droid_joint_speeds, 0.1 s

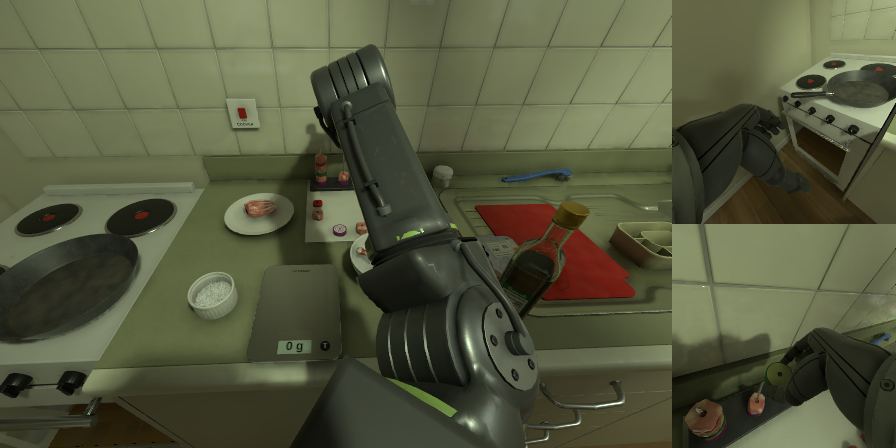R joints 126 35 132 53 4 30 -116, 478 -760 169, 39 -9 -92, -24 -97 0, 19, tips 12 16 104, 13 59 105, 5 37 53, -8 35 48, -18 35 43. L joints 113 89 -96 125 87 -60 59, 459 294 211, 9 -46 -88, -98 -18 0, 72, tips 13 3 104, 18 -82 105, 4 -82 105, -11 -82 102, -23 -83 89. Torso joints 747. Base. Head -58 40. Camera 99 -72 497, 41 -65 -64, -85 -53 0

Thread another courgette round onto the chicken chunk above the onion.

[-0.05, 0.01, 0.02, -0.09, 0.01, 0.04, 0.02, 0.95, 0.000, 0.000, 0.000, 0.000, 0.000, 0.000, 0.000, 0.000, 0.000, 0.000, 0.000, 0.000, 0.000, 0.000, 0.000, 0.00, 0.01, 0.00, 0.01, 0.00, 0.00, 0.00, 0.10, 0.000, 0.000, 0.000, 0.000, 0.000, 0.000, 0.000, 0.000, 0.000, 0.000, 0.000, 0.000, 0.000, 0.000, 0.000, 0.000, 0.000, 0.000, 0.00, 0.00, 0.00]
